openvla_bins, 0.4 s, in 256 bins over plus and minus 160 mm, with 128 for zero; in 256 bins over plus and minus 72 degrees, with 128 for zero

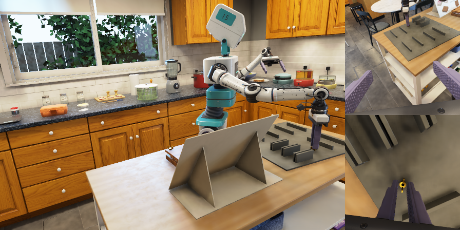R 695 148 1149, 6 96 28, 25 -28 93, 19. L 795 -341 1820, -1 72 -69, -99 7 8, 128. Base. Camera 535, -6 -96 -28

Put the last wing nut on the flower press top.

129 130 129 128 127 128 0 128 128 128 128 128 128 255 128 128 128
